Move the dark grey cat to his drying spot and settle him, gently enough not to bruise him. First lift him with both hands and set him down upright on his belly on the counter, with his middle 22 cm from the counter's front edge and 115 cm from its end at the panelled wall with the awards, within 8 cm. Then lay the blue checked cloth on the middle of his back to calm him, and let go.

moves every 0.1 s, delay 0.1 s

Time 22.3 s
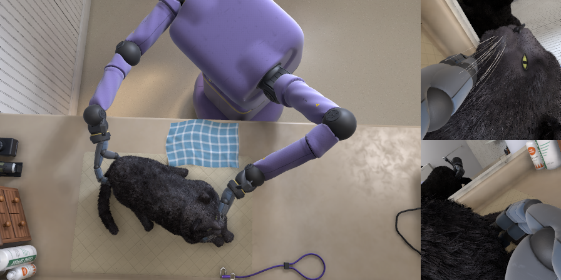C577 R427774284575534443437511423055t490507600i526578606m507578606e427782398 L494755253403479492501461592024t546410563i526370584m507370584e594727316

R520459506t526509506i500488500m500493500e506478496 L494463514t511505501i500501501
R519467504t525515505i500485499m500491500e508484493 L493470512i500501501
Rt525523503i500480497m500488499 L492478510t512506502
Rt525529501i500476496m500486499 Lt513507502
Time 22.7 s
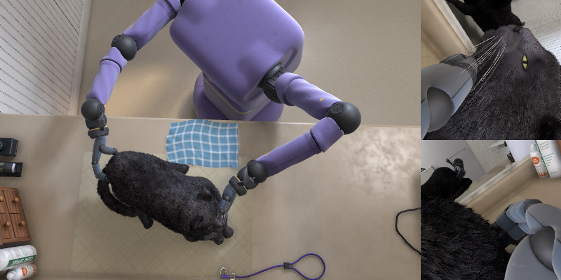C577 R427766286575534443437509423057t491506600i526578606m507578606e425776400 L495748255403479492501461592025t547410563i526370584m507370584e596724319

hold
Rt525526502i500478497 Lt514507502
Rt525522503i500480497m500488499 Lt515507501m500512512
Rt525519504i500483498m500490499 Lt516508501i500501501
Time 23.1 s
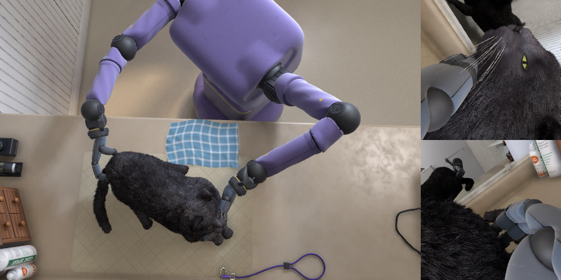C577 R427767286575534443436510423054t490508600i526578606m507578606e424776400 L494748254403479492501461592025t547410563i526370584m507370584e596724319

Rt526515505i500485499m500491500
Rt526513505i500486499m500492500 Lt517509501i500501501m500512512
Rt526512505i500487499 Lt518510501
Rt526514505i500486499 Lt519510501
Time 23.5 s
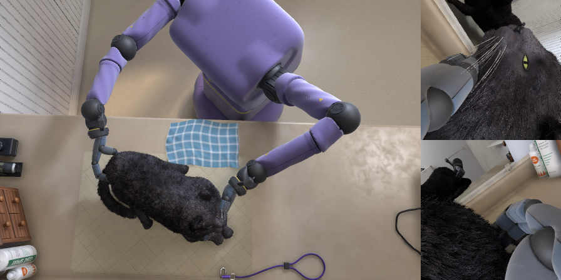C577 R427767286574534443436510423056t490506600i526578606m507578606e424776400 L494748254403479492501461592025t547410563i526370584m507370584e596724319

Rt525520504i500482498m500489499 Lt521510501
Rt525521504i500481498 Lm500512513
Rt525522504 Lt521511501
Rt525521504
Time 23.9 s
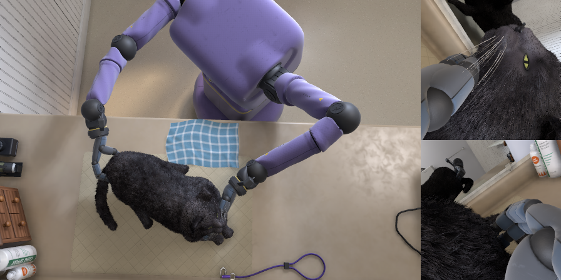C577 R427767286575534443437510423056t490506600i526578606m507578606e424776400 L494748254403479492501461592025t548410563i526370584m507370584e596724319

Lt520511501
Lt521511500i500500501m500511512
Rt526522503i500481497m500489499 Lt522512500
Rt526523503i500480497m500488499
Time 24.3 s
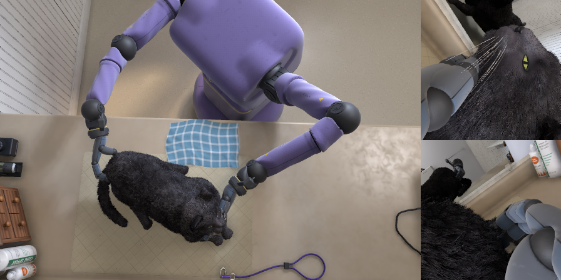C577 R427767286574534442436510423055t490507600i526578606m507578606e424776400 L494748254403479492501460592025t548411563i526370584m507370584e596724319

Rt526524503 Lm500513513
Rt526523503 Li500502502m500513513
Rt526521504i500481498 Li500502502m500513513
Rt526520504i500482498m500489500 Li500501500m500512511
